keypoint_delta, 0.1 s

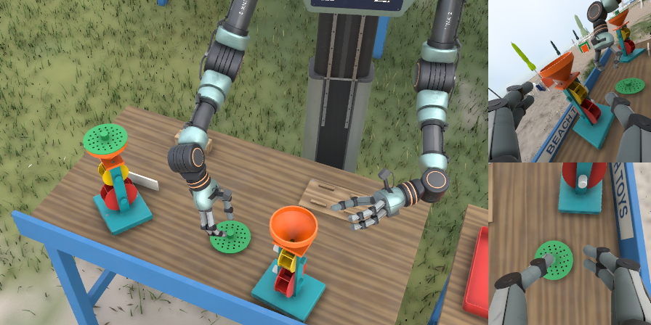R -67 1255 978, 37 92 -16, -43 2 -90, 44, tips 0 -33 146, 12 28 147, -12 29 147. L 238 1134 911, -95 10 -30, -19 55 81, 110, tips 0 64 145, 12 -62 147, -12 -63 147. Base. Camera 2153, -1 72 69, 100 1 0

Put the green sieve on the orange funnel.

R500535541494503488490502500t500501500i500499500m500499500 L500500500499503503501498496t500500500i500500500m500500500 B500500500
